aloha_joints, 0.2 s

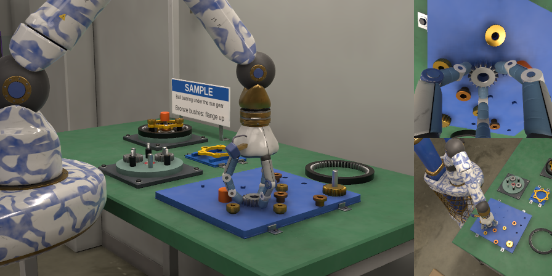R joints 23 34 -8 110 8 35 -115, 441 -218 853, 1 0 -100, 21 98 0, 42, tips 0 -29 146, 25 15 146, -24 15 147. Torso joints 527. Base. Camera -350 -1003 1223, 63 74 -22, 76 -65 0
[0.408, 0.598, -0.143, 1.926, 0.148, 0.619, -2.003, 0.29, 0.000, -0.029, 0.146, 0.025, 0.015, 0.146, -0.024, 0.015, 0.147, 0.527, 0.000, 0.000, 0.000]

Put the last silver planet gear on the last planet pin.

[0.386, 0.542, -0.149, 1.935, 0.132, 0.664, -1.983, 0.19, 0.000, -0.015, 0.142, 0.010, 0.006, 0.140, -0.008, 0.005, 0.139, 0.527, 0.000, 0.000, 0.000]
